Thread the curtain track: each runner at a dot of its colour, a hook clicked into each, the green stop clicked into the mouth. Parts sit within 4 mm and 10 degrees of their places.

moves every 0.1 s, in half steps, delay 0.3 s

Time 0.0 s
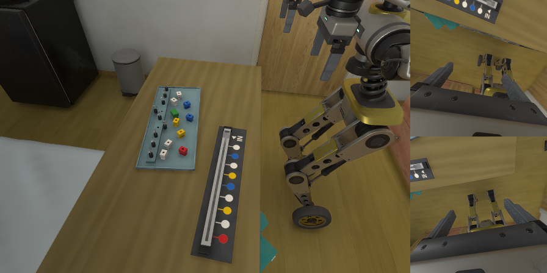C547 R567585471500600500509500600110e586542539 L573581397500600501509499600110e622539345

hold
B505500500
B518500500
B532500500
B537500500
B531500500
B515500499
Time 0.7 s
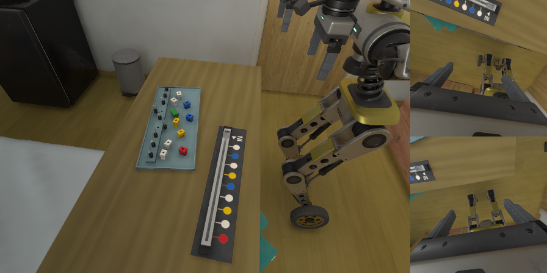C547 R563585471500600500509500600110e583542540 L569580397500600501509499600110e619539345

B502500493
B498500481
B499500466
R496502502 B499500453
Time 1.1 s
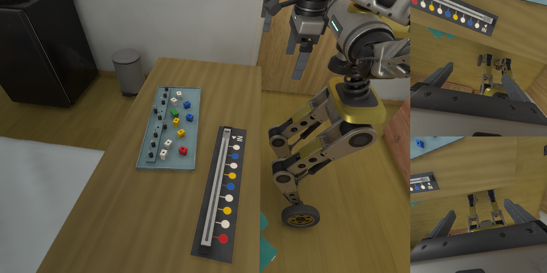C547 R551586473500600500510500600110e571542541 L556581398501600501509499600110e606539347

L498500502 B500500443
B500500435
R500500502 L498500502 B500500429
B500500427
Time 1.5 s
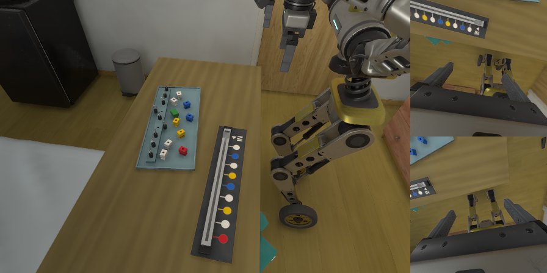C547 R554585482500600500521500598110e579542547 L551581408500600501520499598110e596539350

B501500429
B500500433
B500500441
B500500451
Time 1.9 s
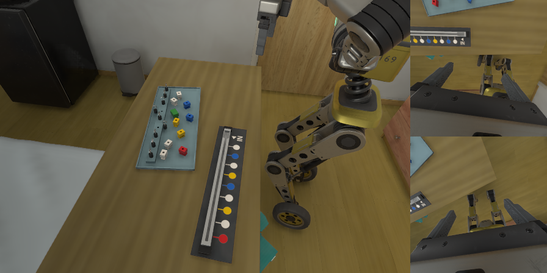C547 R561585500500600500541500591110e599543557 L542581428501600500541499591110e574539361

B500500464
L500500498 B500500478
R500500498 B500500491
hold
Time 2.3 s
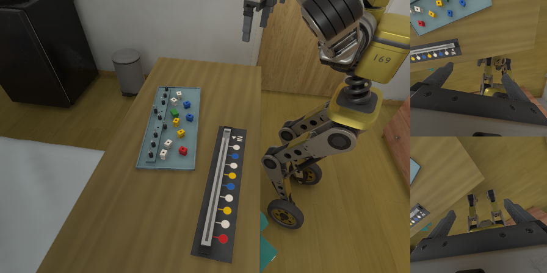C547 R569585512500600500556500583110e617543563 L537581444501600500556500583110e557539374

R498500498 L500502498
hold
L500500500
hold
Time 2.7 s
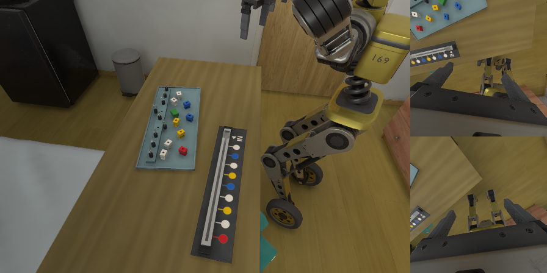C547 R570585513500600500558500581110e621543563 L537581447501600500558499582110e553539378

hold
L500498500500498500460
L498492496500490500460
L494488492500482502460
L488490486500472502460
L483496483500466500470
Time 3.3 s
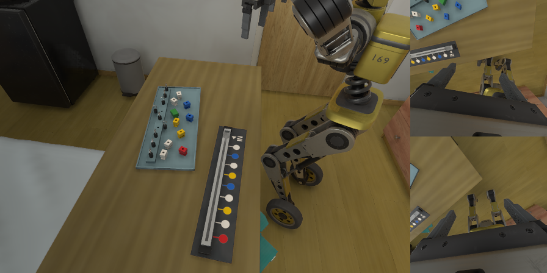C547 R570585513500600500558500581110e621542563 L537580446501600500557499583084e554539377

L479500477500464500500
L479500475500462500500
L479500475500462500500
L477500475500462500500
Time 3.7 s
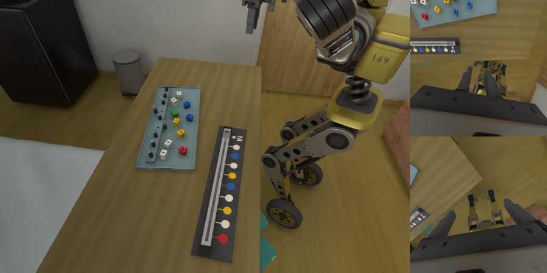C547 R570585513500600500558500581110e621542563 L534579443500600500537500593029e555539376

L477500473500464500500
L477500473500464500500
L477500475498462500500
L477500475498462500500
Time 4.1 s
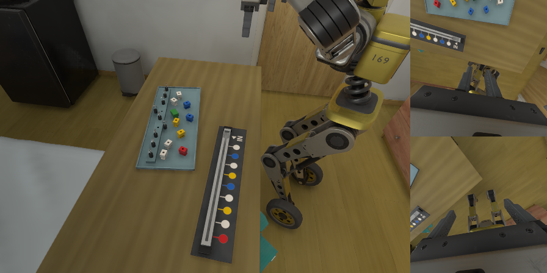C547 R570585513500600500558500581110e621543563 L529579437500600501509499600029e556542373

L477500475500464500500e512500492
L477500473500464500500e522488493
L479500473500464500500e520488495
L479498475500462502500
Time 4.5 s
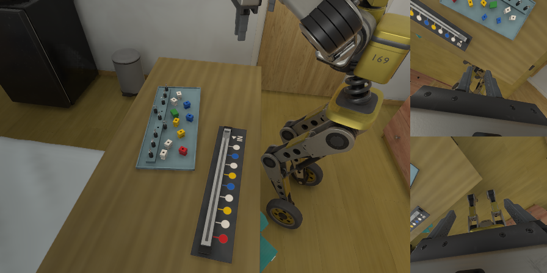C547 R570585513500600500558500581110e621543563 L524579432500600500481500598029e557544371

L477500475500462502500
L477500475500464500500
L477500475500464500500
L477500473498464500500
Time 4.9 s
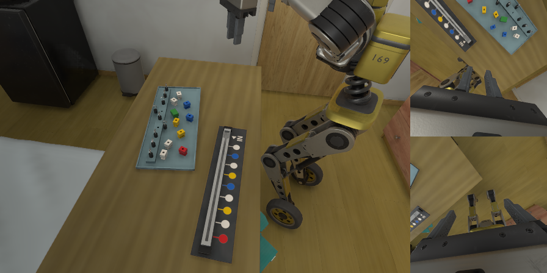C547 R570585513500600500558500581110e621542563 L519579426500600500454500589029e561542369

L477504473498464500500
L477510475500462500500
L477518475500462500500
L477526475500464500500
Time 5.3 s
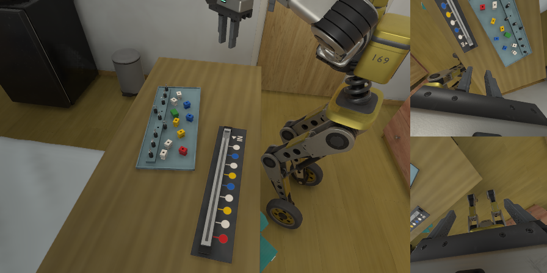C547 R570585513500600500558500581110e621542563 L514579420500600500431500573029e562542369

L477536475500464500500
L477546473500464502500
L477552475500464502500
L479554475500462500500
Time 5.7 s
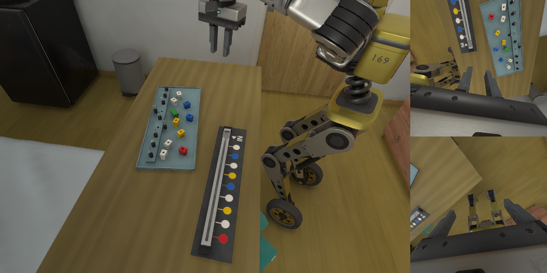C547 R570585513500600500558500581110e621542563 L509584415500600500414500551029e562544368

L477554475500462500500e500510494
L477554475500464500500e500506496
L477554473500464500500
L477554473500464500500
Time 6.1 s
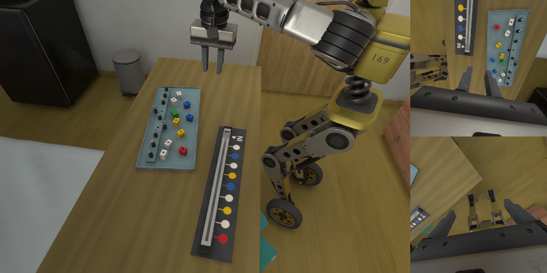C547 R570585513500600500558500581110e621542563 L504595409500600500403500524029e561548365

L477554475500464500500
L477556475500462500500
L477556475498462500500
L477554473498464502500
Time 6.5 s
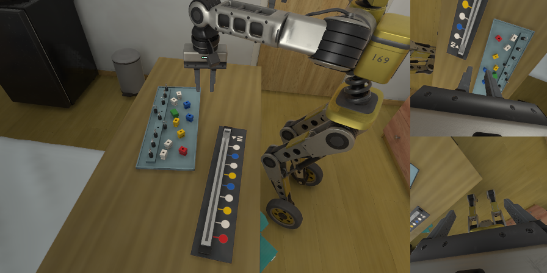C547 R570585513500600500558500581110e621542563 L499607403500600500400500496029e561550364

L479554475500464502500
L479554475500462500500
L477556473500462500500
L475556475500464500500
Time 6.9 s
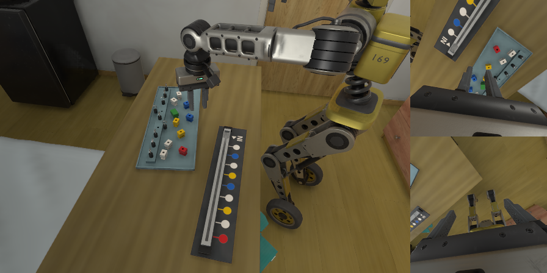C547 R570585513500600500558500581110e621542563 L494619397500600500405500469029e558553364

L477554475500464500500
L477554475500464500500
L477552475500464502500
L479546475500462502500
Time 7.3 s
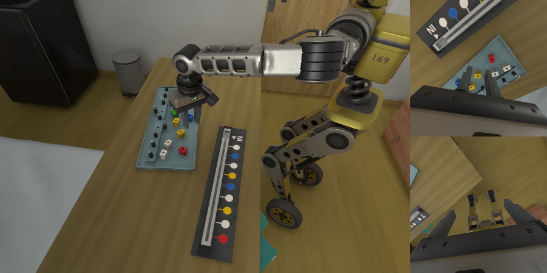C547 R570585513500600500558500581110e621542563 L489631392501600500418501443029e554558364

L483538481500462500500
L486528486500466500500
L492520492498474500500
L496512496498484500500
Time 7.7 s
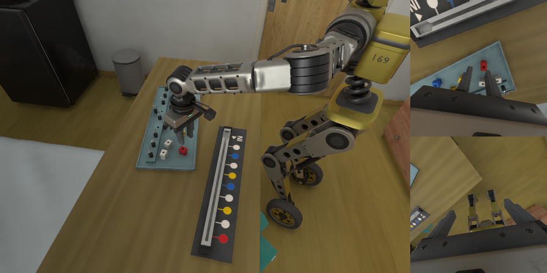C547 R570585513500600500558500581110e621542563 L485642386500600501437501422029e551565365

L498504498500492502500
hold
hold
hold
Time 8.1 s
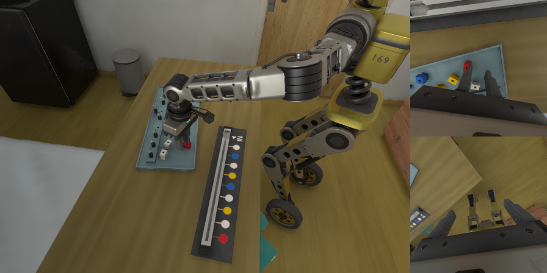C547 R570585513500600500558500581110e621542563 L483646384500600500452500412029e549569365

L504498510
L507496520
L509496528
L511500530
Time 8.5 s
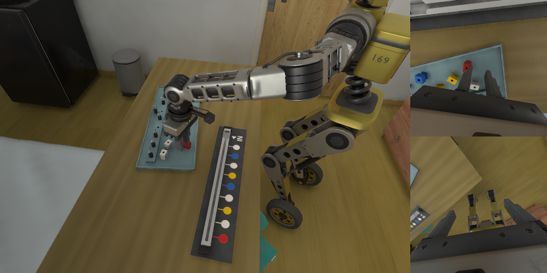C547 R570585513500600500558500581110e621542563 L483646384500600500452500412029e549569365

L509506522
L504508512
L502506504500502498500
hold
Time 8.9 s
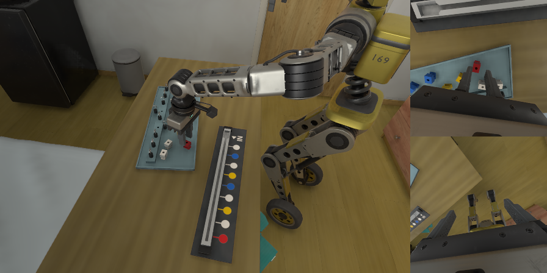C547 R570585513500600500558500581110e621542563 L485646390500600500452500412029e549568365

L498500500500500500500
hold
L500500500
L500502500
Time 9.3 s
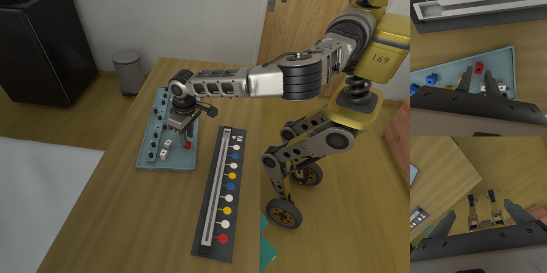C547 R570585513500600500558500581110e621542563 L486647391500600500451500413029e549569365

L500512500500502500500
L500524498500504500500
L500524498
L500518498
L500512500
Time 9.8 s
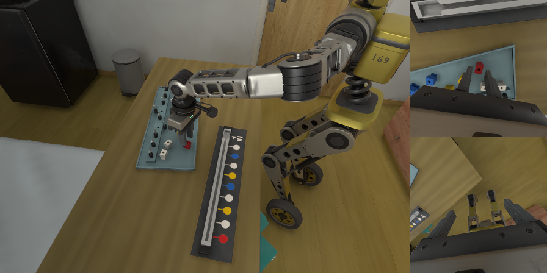C547 R570585513500600500558500581110e621542563 L485648391500600500451500413029e549570365

L500508502
hold
L500500500
L500500500500500500471
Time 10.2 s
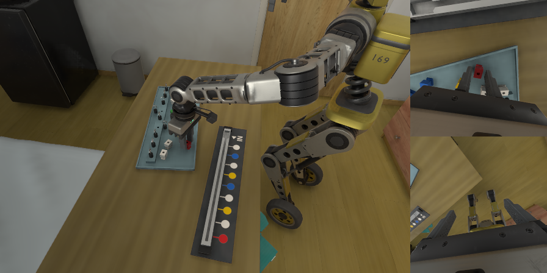C547 R570585513500600500558500581110e621542563 L485652391500600500450500413029e548572365

hold
hold
hold
hold
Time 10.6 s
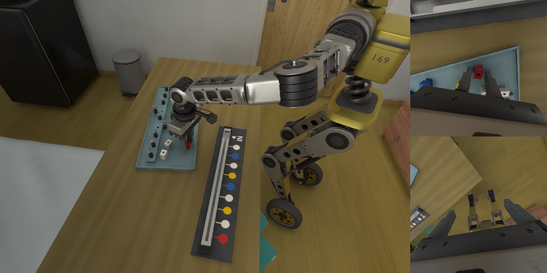C547 R570585513500600500558500581110e621542563 L485652391500600500450500413018e548573365

hold
L500486500
L502474500500502500500
L506462502500510500500
L512462504500518500500
L520474507500528500500
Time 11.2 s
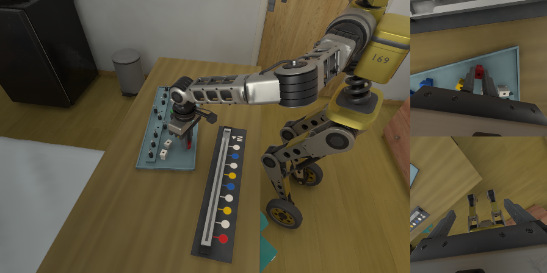C547 R570585513500600500558500581110e621542563 L485651391500600500450500413017e548572365

L530490511500534500500
L539498515500536500500
L543500517500538498500
L543500519500538498500
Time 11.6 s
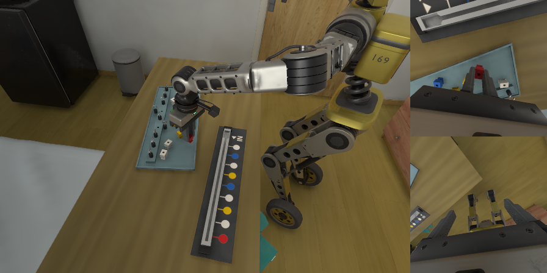C547 R570585513500600500558500581110e621542563 L488644392500600500439500421017e550564365

L543500517500536500500
L545500517502536500500
L545500517502538500500
L543500517500538498500
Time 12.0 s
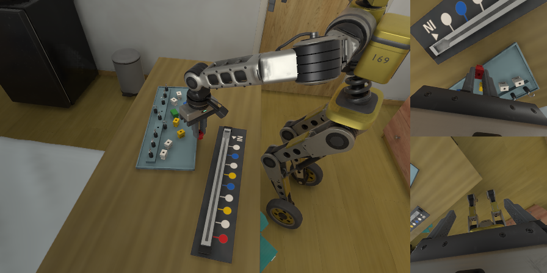C547 R570585513500600500558500581110e621542563 L497644395500600500419500441017e554558365

L543500517500536498500
L545500517500536500500
L543500517500538500500
L541500517500538500500
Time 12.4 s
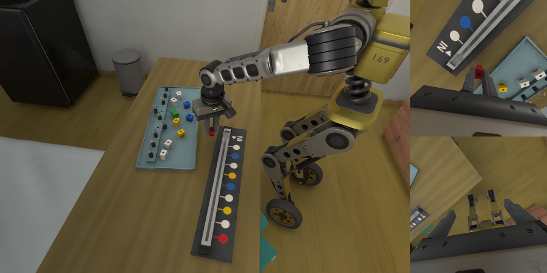C547 R570585513500600500558500581110e621542563 L506644399500600500406500466017e558553364

L535502515500536500500
L524510509500536498500
L514514506500534500500
L506514504500522500500
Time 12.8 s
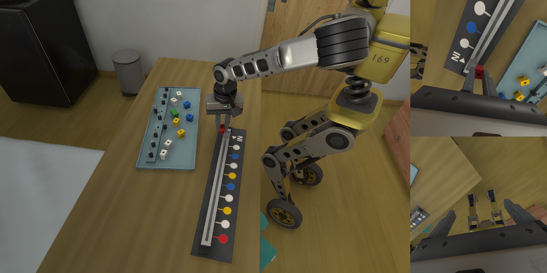C547 R570585513500600500558500581110e621542563 L516644403500600500400500494017e562549364

L502510500500510500500
hold
hold
L500500500500500500500
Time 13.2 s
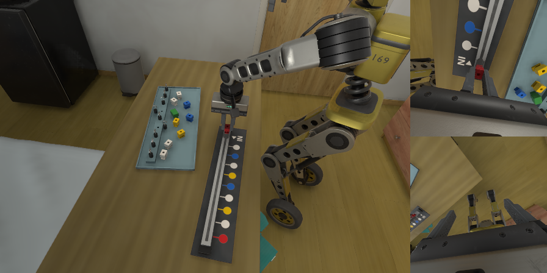C547 R570585513500600500558500581110e621542563 L519646404500600500401500517017e562550364

hold
L500502500
L500510500
L500520500
L500520500
L500514500
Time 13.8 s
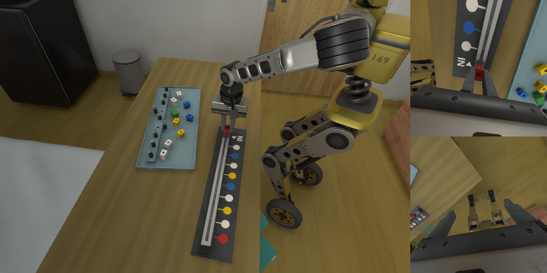C547 R570585513500600500558500581110e621542563 L520647404500600500402500519017e562550364

L500508500
L498506498
L498502490
L497500480
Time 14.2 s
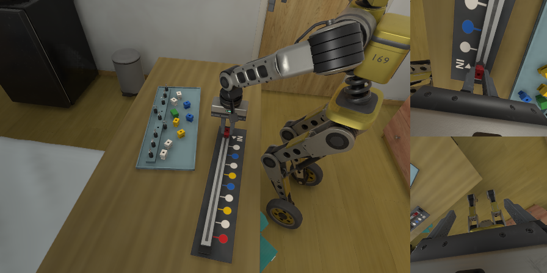C547 R570585513500600500558500581110e621542563 L520651404500600500402500519017e560552364

L493500460
L488500440
L486500424
L483500415
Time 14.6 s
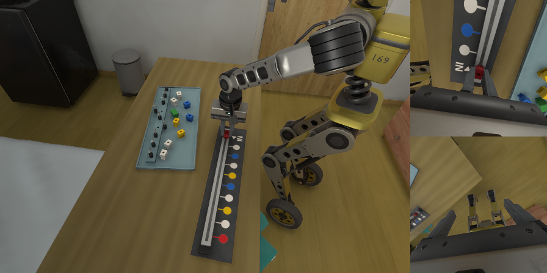C547 R570585513500600500558500581110e621542563 L519652402500600500402500519017e560552363

L483500411
L483500413
L483500411
L483500411
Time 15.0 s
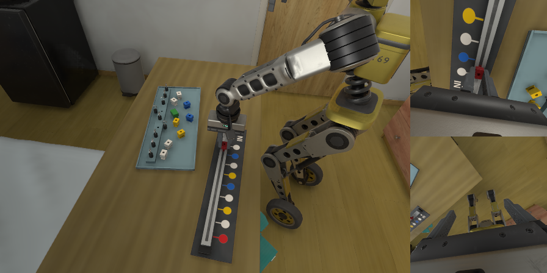C547 R570585513500600500558500581110e621542563 L516652386500600500402500519017e565549362

L483500413
L483500413
L483500413
L483500411
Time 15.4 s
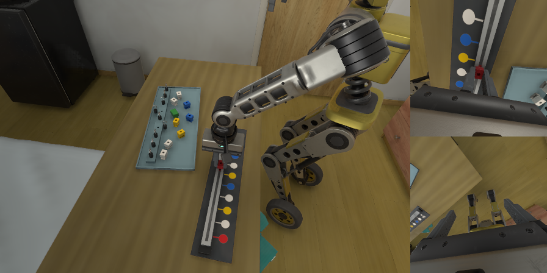C547 R570585513500600500558500581110e621542563 L512652367500600500402500518017e568551360

L483500413
L483500413
L483500413
L483500413
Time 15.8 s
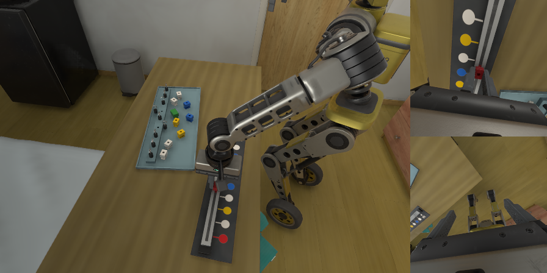C547 R570585513500600500558500581110e621542563 L509652348500600500402500519017e568556358

L483500420
L486500430
L490500450
L495500470
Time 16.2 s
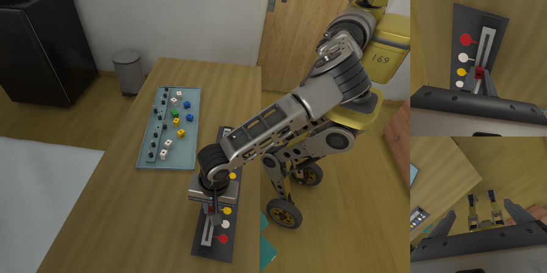C547 R570585513500600500558500581110e621542563 L505652329500600500402500519017e563565357

L498500486
L500500494
hold
hold
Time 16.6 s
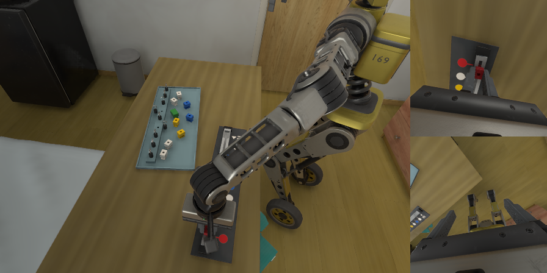C547 R570585513500600500558500581110e621542563 L503652318500600500402500519017e558573358

L500500500500500500511
hold
L500498500
L500488500
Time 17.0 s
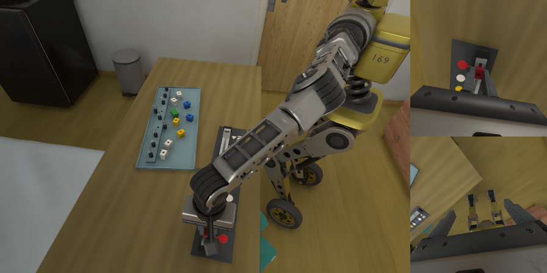C547 R570585513500600500558500581110e621542563 L503651317500600500402500519021e557573358

L498474502
L494466510
L489466522
L477478543500502500500
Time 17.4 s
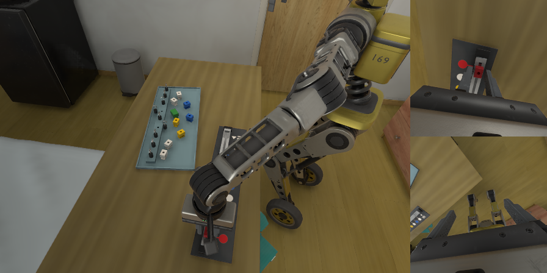C547 R570585513500600500558500581110e621542563 L503650317500600500402500519028e558573358

L464492561
L456500575500502500500
L453502584
L451502588500502500500
